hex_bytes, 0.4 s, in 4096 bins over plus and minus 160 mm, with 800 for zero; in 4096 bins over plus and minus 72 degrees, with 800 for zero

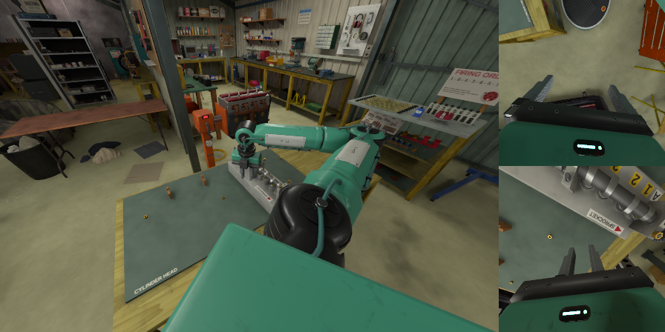R -10 481 534, 0 100 0, 96 0 -29, 27. L -419 96 -222, 1 100 0, 17 -1 -98, 110. Base. Head -66 38. Camera 670, 0 62 78, 100 0 0

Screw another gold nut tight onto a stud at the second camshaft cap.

7FE5A092B80580663BC22800800800800800800000800800800800800
